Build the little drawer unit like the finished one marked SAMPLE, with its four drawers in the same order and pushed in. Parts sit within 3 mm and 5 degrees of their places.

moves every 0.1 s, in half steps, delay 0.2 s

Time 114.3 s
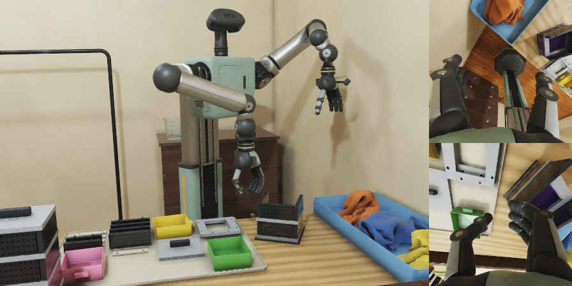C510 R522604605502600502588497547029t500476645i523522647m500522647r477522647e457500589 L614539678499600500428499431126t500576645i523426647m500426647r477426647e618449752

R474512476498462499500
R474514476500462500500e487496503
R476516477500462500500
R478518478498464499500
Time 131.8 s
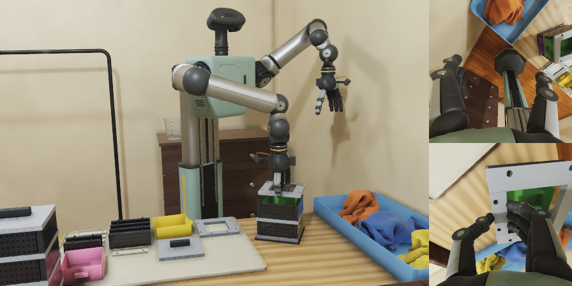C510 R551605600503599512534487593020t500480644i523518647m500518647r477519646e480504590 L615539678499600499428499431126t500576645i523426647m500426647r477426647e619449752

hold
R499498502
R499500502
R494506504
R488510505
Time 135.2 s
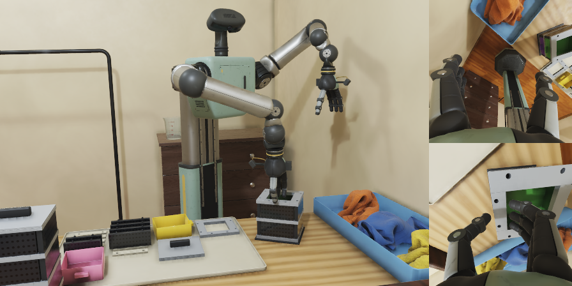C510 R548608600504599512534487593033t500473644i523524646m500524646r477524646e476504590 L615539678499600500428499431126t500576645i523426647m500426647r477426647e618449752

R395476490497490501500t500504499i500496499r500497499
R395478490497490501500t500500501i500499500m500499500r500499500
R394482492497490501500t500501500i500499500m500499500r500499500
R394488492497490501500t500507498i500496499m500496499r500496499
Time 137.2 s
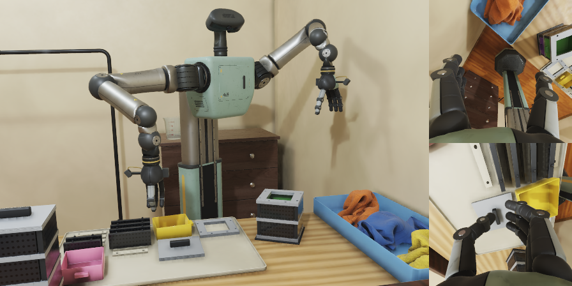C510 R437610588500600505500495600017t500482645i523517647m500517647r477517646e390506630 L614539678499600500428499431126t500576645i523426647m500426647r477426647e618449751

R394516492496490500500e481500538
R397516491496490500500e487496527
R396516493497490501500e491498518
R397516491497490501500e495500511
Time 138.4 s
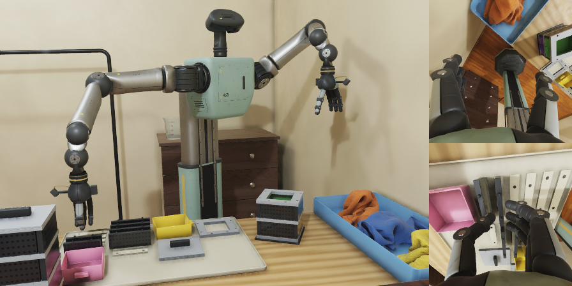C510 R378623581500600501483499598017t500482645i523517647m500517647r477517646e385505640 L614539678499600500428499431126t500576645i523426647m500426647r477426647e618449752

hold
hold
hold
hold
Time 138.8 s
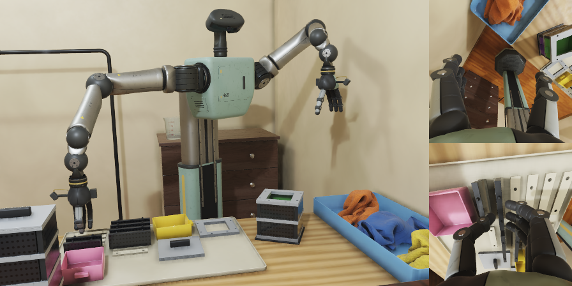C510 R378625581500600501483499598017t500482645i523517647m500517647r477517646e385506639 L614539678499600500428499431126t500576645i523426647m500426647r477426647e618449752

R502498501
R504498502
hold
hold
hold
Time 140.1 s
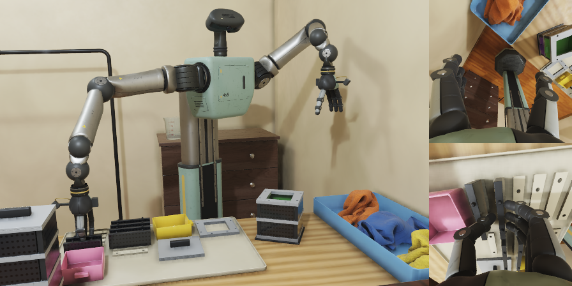C510 R379633581500600501483499598013t500484645i523515647m500515647r477515647e388509636 L614539678499600500428499431126t500576645i523426647m500426647r477426647e618449751

Rt500508496i500496498m500496498r500496498
Rt500517492i500492496m500492497r500493497
R502496501t500520490i500490495m500490496r500491496
R502482501i500490496
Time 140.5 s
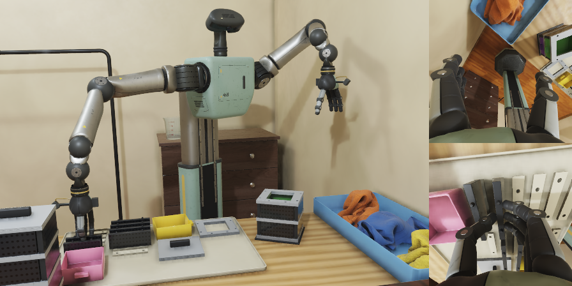C510 R378633581500600501483499598009t500486645i523512647m500512646r477512646e388509636 L614539678499600500428499431126t500576645i523426647m500426647r477426647e618449752

R499468502t500519491i500489496m500489496r500490496
R498462504
R500466504
R500478504
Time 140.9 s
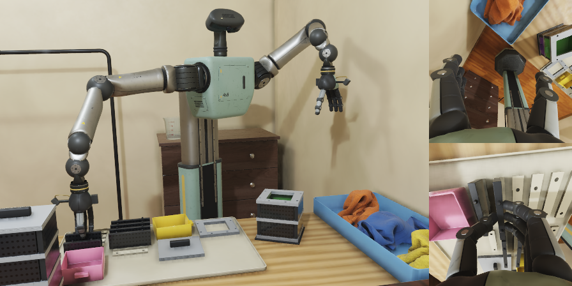C510 R379630581500600501483499599007t500488644i523512646m500512646r477512646e387508637 L614539678499600500428499431126t500576645i523426647m500426647r477426647e618449751

hold
hold
hold
R501480503
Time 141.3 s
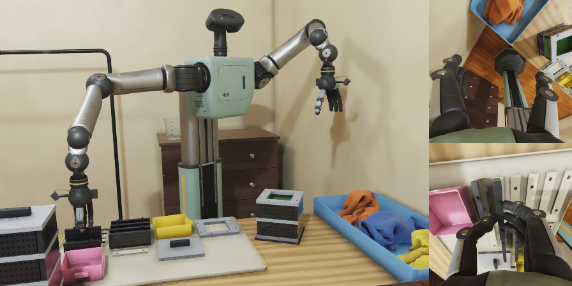C510 R378625581500600501483499598007t500488644i523512646m500512646r477512646e386506639 L614539678499600500428499431126t500576645i523426647m500426647r477426647e618449751

R503460504e492490516
R513434504e487486530
R526416506t500517492e486480533
R549416509500504500500
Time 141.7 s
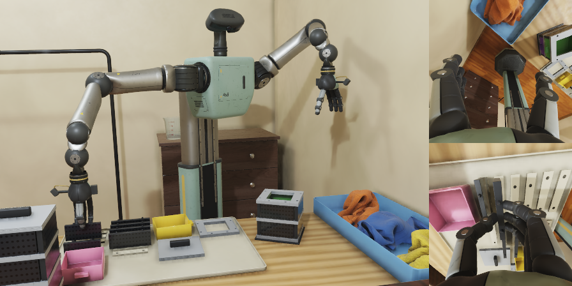C510 R379620581500600501483499598007t500488644i523512646m500512646r477512646e385505641 L614539678499600500428499431126t500576645i523426647m500426647r477426647e618449751

R575430511502510501500
R595450512502510501500e500478500
R604468512503510499500e504484487
R606478512503510499500e506484479
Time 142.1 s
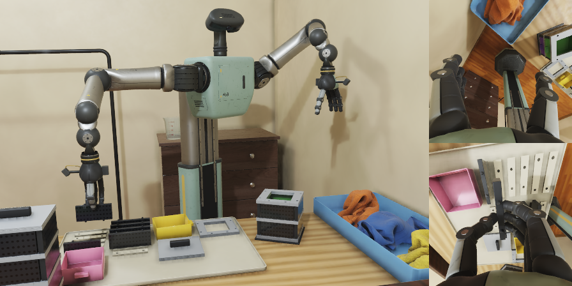C510 R392604583499600501487499599007t500488644i523511646m500512646r477512646e382501648 L614539678499600500428499431126t500576645i523426647m500426647r477426647e618449751

R606478512501510498500e512486472
R607478513501510498500e514504467
R608480516500510500500e516514463
R608478512500510500500e521514454
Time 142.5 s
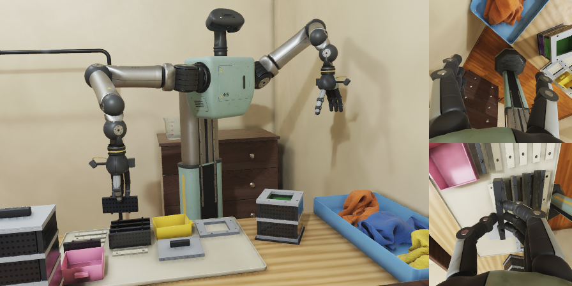C510 R414599585500600502494498600007t500488644i523511646m500512646r477512646e383497644 L614539678499600500428499431126t500576645i523426647m500426647r477426647e618449751

R606480512501510498500
R607480513503510499500
R607478513503510499500
R606478512501510498500
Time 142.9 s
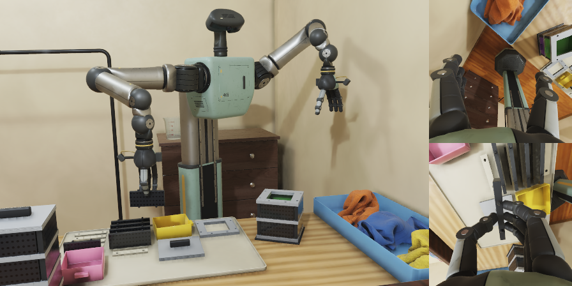C510 R438595587500600502502498600007t500488644i523511646m500512646r477512646e387500635 L614539678499600500428499431126t500576645i523426647m500426647r477426647e618449751

R607478513501510498500
R606478515500510500500
R600480514500510500500
R569486510
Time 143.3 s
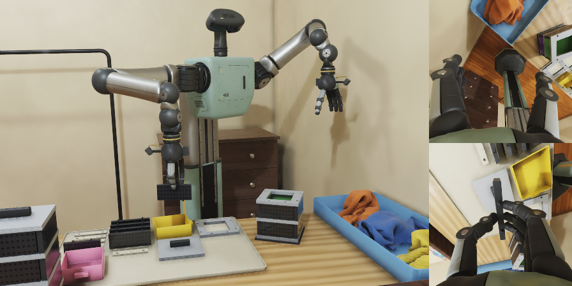C510 R458591589500600503508497600007t500488644i523511646m500512646r477512646e397501621 L614539678499600500428499431126t500576645i523426647m500426647r477426647e618449751

R535494506501504498500
R518496504
R517496506501502498500
R518494504
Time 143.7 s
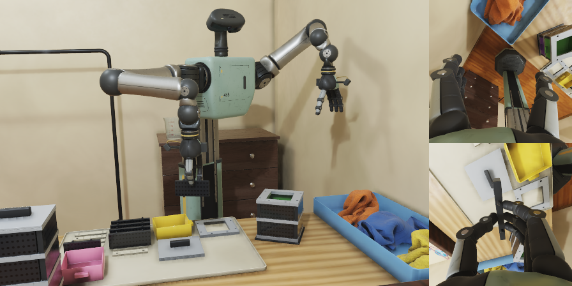C510 R474589591500600503513497599007t500488644i523511646m500512646r477512646e406502611 L615539678499600500428499431126t500576645i523426647m500426647r477426647e618449751

R519494503e516498486
R516492504500502500500e516496486
R516494504e518488487 Le500498496
R517494506
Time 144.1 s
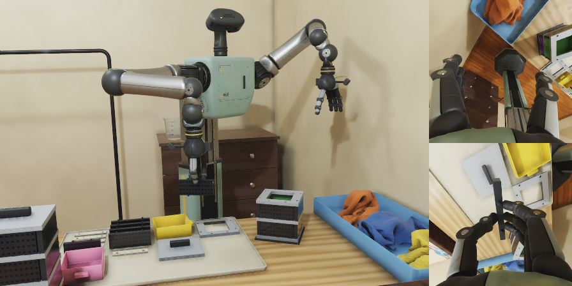C510 R477588591501600504514496599007t500488644i523511646m500512646r477512646e409502609 L614539678499600500428499431126t500576645i523426647m500426647r477426647e618449751

R518492504500502500500
R518494504
R522496504500502500500
R552488508500504500500
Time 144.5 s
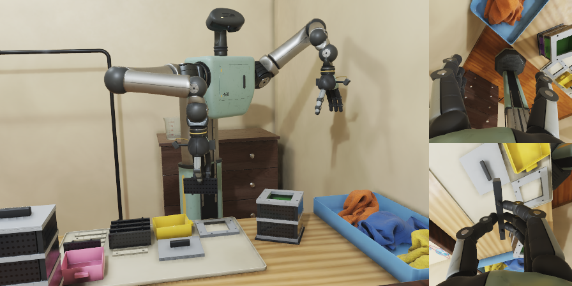C510 R481587592501600504516496599007t500488644i523511646m500512646r477512646e412501606 L614539678499600500428499431126t500576645i523426647m500426647r477426647e618449751

R588482512500508500500e580470453
R607482513500510500500e602454448
R610484512500510500500e609452456
R609490514500510500500e612454464
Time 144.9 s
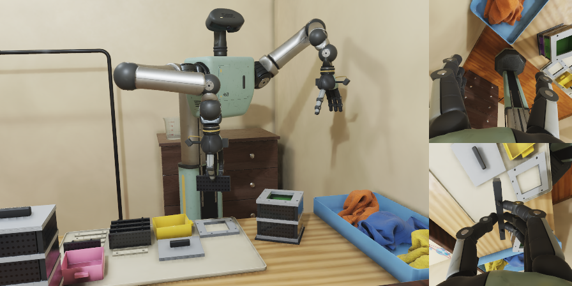C510 R495585593501600504520496598007t500488644i523511646m500512646r477512646e422497600 L614539678499600500428499431126t500576645i523426647m500426647r477426647e618449751

R606496515501510498500e614464474
R605502514501510498500e614478481
R605510514501510498500
R606514512501510498500
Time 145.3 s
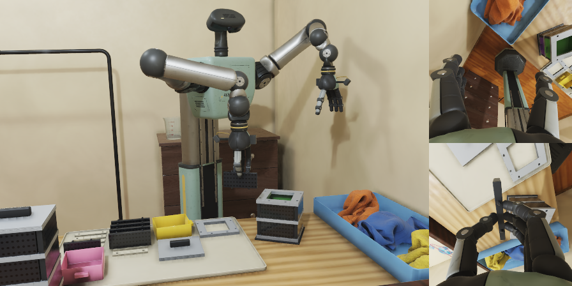C510 R519584596501600505528495596007t500488644i523511646m500512646r477512646e446488592 L615539678499600500428499431126t500576645i523426647m500426647r477426647e618449752

R603516513501508498500
R588516512501506498500
R567518509
R536522504
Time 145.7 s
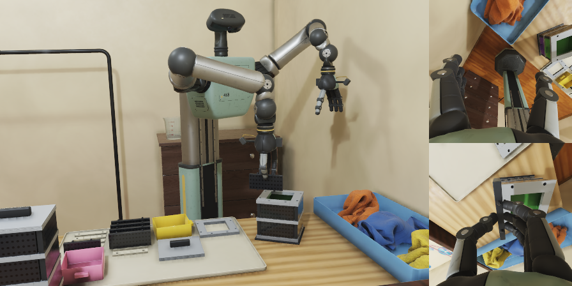C510 R541588598501600505534495594007t500488644i523511646m500512646r477512646e470488590 L615539678499600500428499431126t500576645i523426647m500426647r477426647e618449752

R510526503498500499500
R499518502
hold
hold
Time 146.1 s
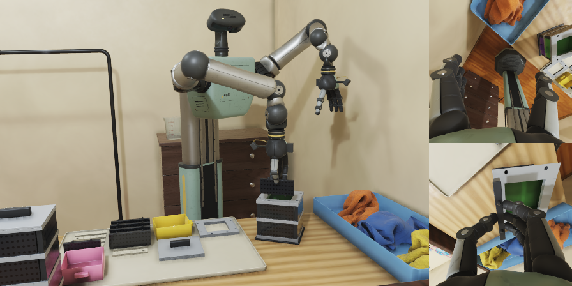C510 R549593599501600505535495594007t500488644i523511646m500512646r477512646e480491591 L615539678499600499428499431126t500576645i523426647m500426647r477426647e618449752

hold
hold
hold
R496498500
hold
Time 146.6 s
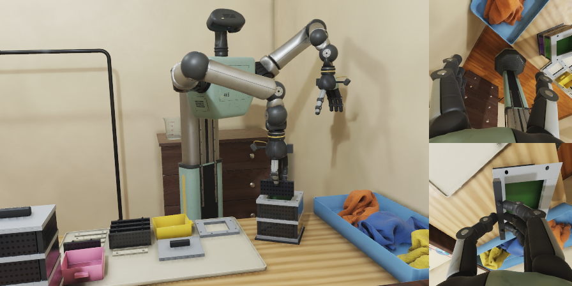C510 R549593599501600505535495594007t500488644i523511646m500512646r477512646e480491591 L615539678499600499428499431126t500576645i523426647m500426647r477426647e618449752

hold
R498498504
hold
R499500502
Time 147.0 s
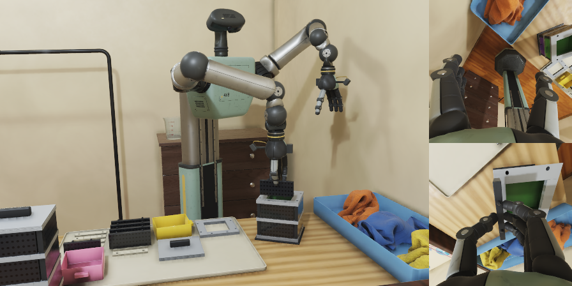C510 R548593599502600505535495594007t500488644i523511646m500512646r477512646e479491591 L614539678499600500428499431126t500576645i523426647m500426647r477426647e618449752

R499508502
R499516502e514506503
R499518502e514504503
R499514502500500500500
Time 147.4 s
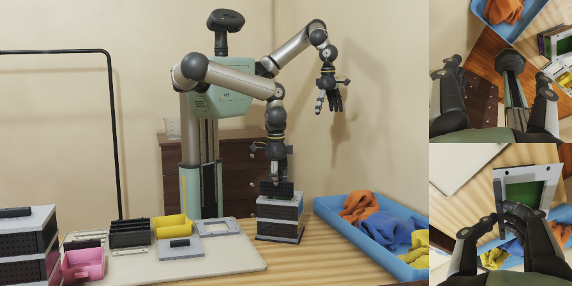C510 R548595599501600505535495594007t500488644i523511646m500512646r477512646e480492591 L615539678499600499428499431126t500576645i523426647m500426647r477426647e618449752

R499512502
R499510502
R497506501
R497502501
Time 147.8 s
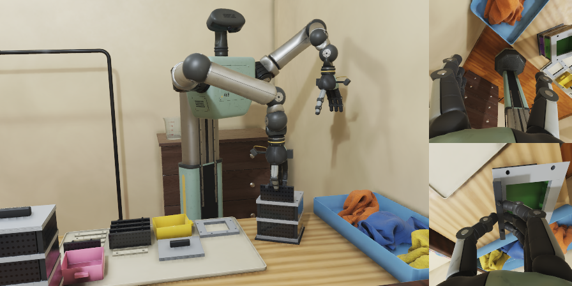C510 R548598599501600505535495594007t500488644i523511646m500512646r477512646e481493591 L615539678499600500428499431126t500576645i523426647m500426647r477426647e618449752

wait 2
Rt500509497i500494498m500494498r500494498
R496498503t500501500i500499500m500499500r500499500
Rt500499500i500501500m500501500r500501500
hold
Rt500500499i500501500m500501500r500501500
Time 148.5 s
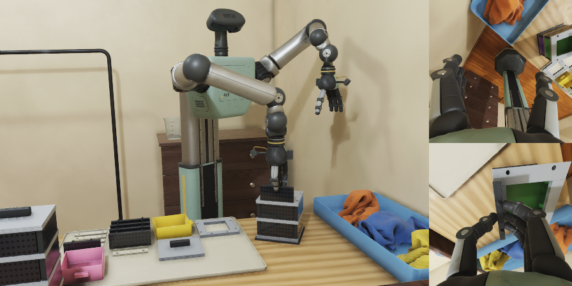C510 R548599599501600505535495594008t500486645i523512647m500512647r477513646e481493591 L615539678499600499428499431126t500576645i523426647m500426647r477426647e618449752

R499498502t500499500i500501500m500501500r500501500
Rt500496500i500505500m500505500r500505500
Rt500492500i500507500m500507500r500506500
Rt500493500m500506500
Rt500496500
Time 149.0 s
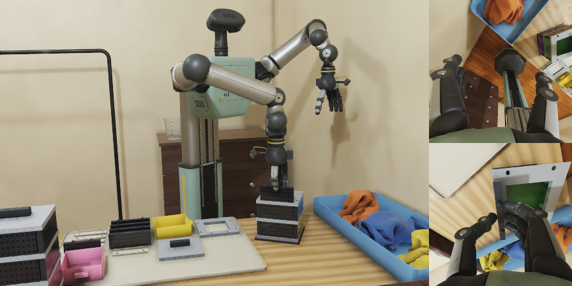C510 R548599599501600505535495594014t500484644i523515647m500515647r477516646e481493591 L615539678499600500428499431126t500576645i523426647m500426647r477426647e618449752

Rt500501500i500498500m500498500r500499500
R497484501t500503499i500497499m500497499
R495466502t500500501i500499500m500499500r500499500
R475460505t500500501i500499500m500499500
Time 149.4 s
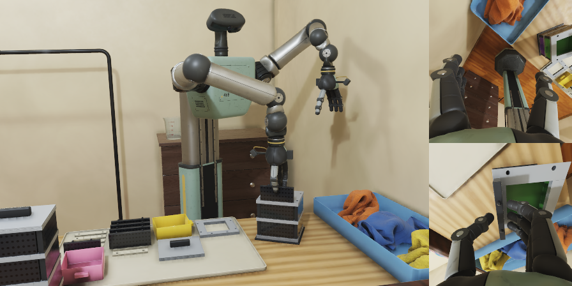C510 R548598599501600505535495594022t500479644i523519647m500519647r477519646e481493591 L615539678499600499428499431126t500576645i523426647m500426647r477426647e618449752

R451464509500498500500t500506498i500496499m500496499r500497499
R422470513500494500500t500501500i500499500m500499500r500499500
R403476514500488500500t500503499i500499500m500499500r500499500
R391492517499486502500t500499501i500501501m500501501
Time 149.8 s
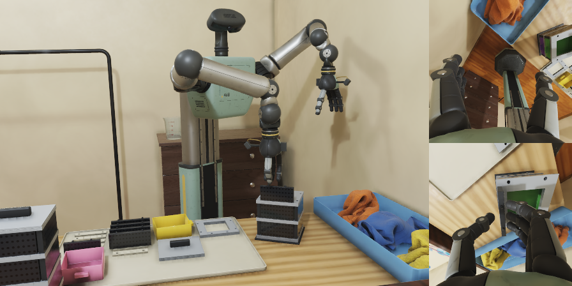C510 R543592600501600505534495594019t500480645i523517646m500517646r477518646e474490590 L615539678499600499428499431126t500576645i523426647m500426647r477426647e618449752

R391508517499488502500e408506505
R391518517499488502500e405512511
R393520518498486499500e397520518
R391522517498486499500
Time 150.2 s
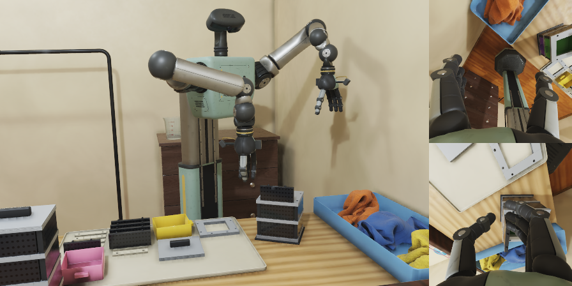C510 R521590603501600504526496597017t500482645i523517647m500517647r477517646e454490590 L614539678499600499428499431126t500576645i523426647m500426647r477426647e618449752

R391520517499488502500
R391520517499488502500
R391520517499486502500
R393522518497486501500
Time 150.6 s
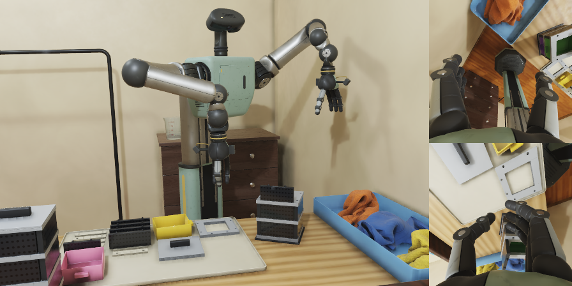C510 R495595606501600504515496599018t500482645i523517647m500517647r477517646e430495596 L614539678499600500428499431126t500576645i523426647m500426647r477426647e618449752

R394522519497488501500
R392522520500488500500e403534592
R392520520499486502500e411512597
R393522518497486501500e422484598
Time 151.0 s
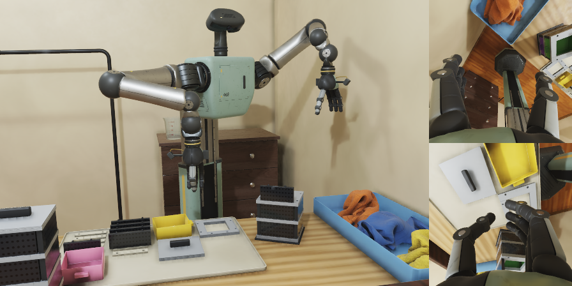C510 R472600610501600503505497600018t500482645i523517647m500517647r477517646e405504612 L614539678499600500428499431126t500576645i523426647m500426647r477426647e618449752

R394524516497488501500e437472596
R394526516497488501500e447470597
R396528515498486499500e455478594
R395534517500486500500e465484592
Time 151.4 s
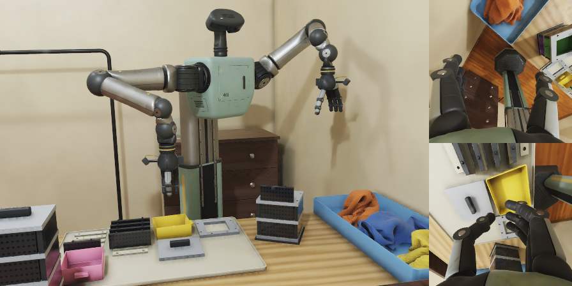C510 R448605613500600502495498600018t500482645i523517647m500517647r477517646e388503634 L614539678499600500428499431126t500576645i523426647m500426647r477426647e618449751

R397538518498486499500e474490579
R399538519497488501500e480492575
R402538518497492501500e487492563
R414538515e492500543
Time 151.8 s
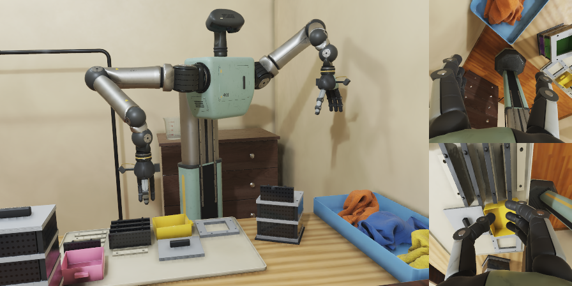C510 R426613616501600501486499599018t500482645i523517647m500517647r477517646e380499654 L614539678499600500428499431126t500576645i523426647m500426647r477426647e618449751

R432534511500498500500
R461532507
R482532504
R497520501
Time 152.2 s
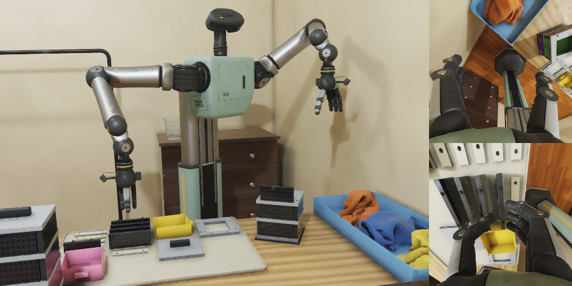C510 R408621619501600501483499598018t500482645i523517647m500517647r477517646e378498664 L614539678499600500428499431126t500576645i523426647m500426647r477426647e618449751

R501506503
hold
hold
hold
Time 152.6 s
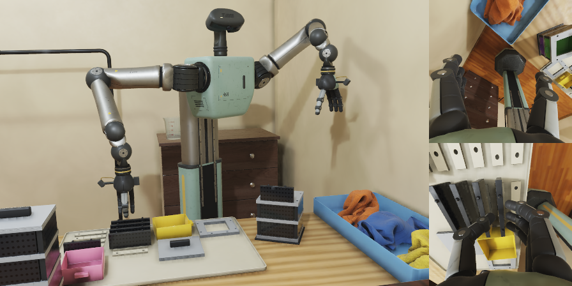C510 R408625619501600501483499598018t500482645i523517647m500517647r477517646e378500663 L614539678499600500428499431126t500576645i523426647m500426647r477426647e618449751

hold
R501514503
R501530503e501520489
R502534501e502524487
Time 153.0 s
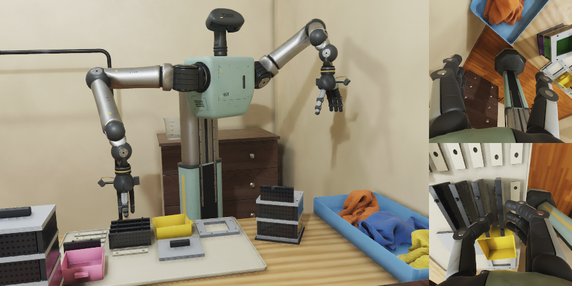C510 R408625619501600501483499598018t500482645i523517647m500517647r477517646e378500663 L614539678499600500428499431126t500576645i523426647m500426647r477426647e618449751

R502530501t500502500i500497499m500497499r500499500
R501520503t500505500i500494499m500494499r500496500
Ri500494500m500494500
Rt500505500i500495500r500496500
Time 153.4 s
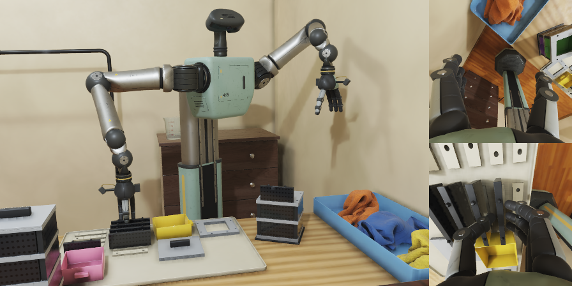C510 R408632619501600501483499598016t500482645i523516647m500516647r477517646e379504660 L614539678499600500428499431126t500576645i523426647m500426647r477426647e618449751

Rt500501500m500497500r500496500
R499500502t500504499r500499500
R499500502t500513494i500493497m500493497r500495498
Rt500521489i500490495m500489495r500491496
Rt500519490r500492496
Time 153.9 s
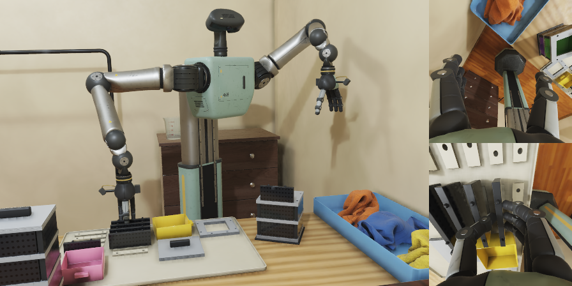C510 R408633619501600501483499598010t500485645i523512647m500512647r477512647e379505659 L614539678499600500428499431126t500576645i523426647m500426647r477426647e618449751

R501490503t500517492i500490496m500490496r500492497
R501474503t500517492r500492497
R501464503t500518491i500489496m500489496r500491497
R501464503
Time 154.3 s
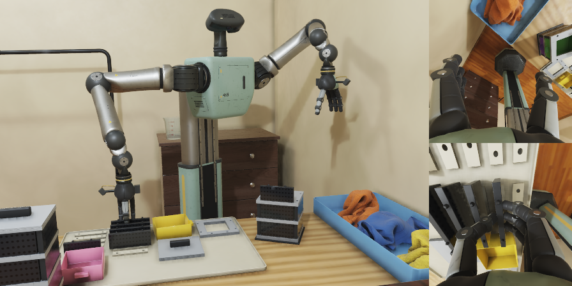C510 R408632619501600501483499598007t500487644i523511646m500511646r477512646e379504659 L614539678499600500428499431126t500576645i523426647m500426647r477426647e618449751

R499472502e496492513
R499486502
hold
hold
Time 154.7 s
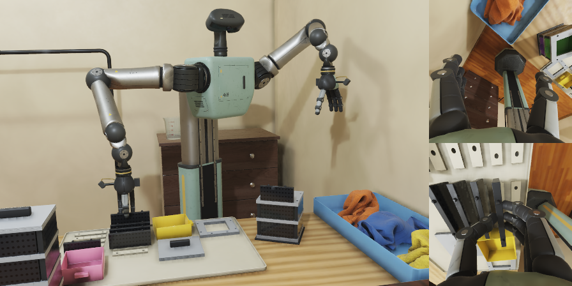C510 R408626619501600501483499598007t500487644i523511646m500511647r477512646e378501662 L614539678499600500428499431126t500576645i523426647m500426647r477426647e618449751

hold
Rt500517492i500490496
hold
R503498504
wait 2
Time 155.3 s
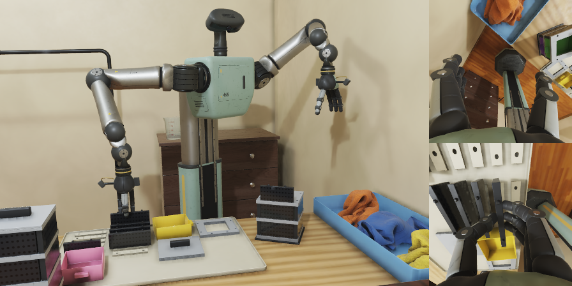C510 R408625619501600501483499598007t500487644i523511646m500511647r477512646e378501663 L614539678499600500428499431126t500576645i523426647m500426647r477426647e618449751

hold
R499480502
R502460501
R509434500
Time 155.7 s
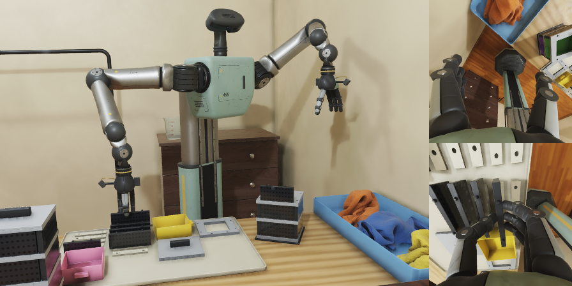C510 R408625619501600501483499598007t500487644i523511646m500511647r477512646e378501663 L614539678499600500428499431126t500576645i523426647m500426647r477426647e618449751

R517414497500502500500e498466526
R531412491500510500500e501474512
R547420481500518500500e503484490
R565436472503526499500e504494460
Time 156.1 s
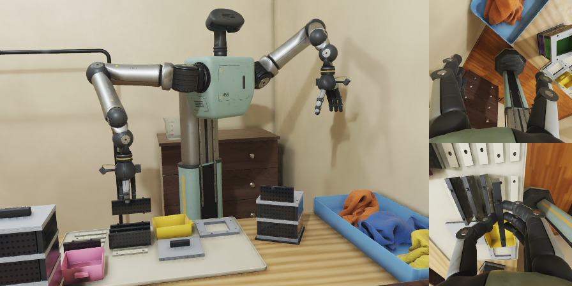C510 R411610618500600500484500599007t500487644i523511646m500511647r477512646e378495667 L614539678499600500428499431126t500576645i523426647m500426647r477426647e618449751

R579450468503534499500e508508439
R590464462500536500500e518510415
R596474461500534500500e529498396
R597478462503534499500e537494391
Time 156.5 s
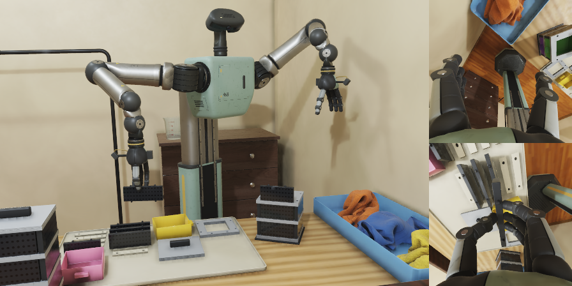C510 R426598611501600501505499600007t500487644i523511646m500511647r477512646e379493660 L614539678499600500428499431126t500576645i523426647m500426647r477426647e618449751

R599480462501534498500e547502392
R600480465500534500500e547524401
R602478470501534498500e553536408
R602478475501534498500
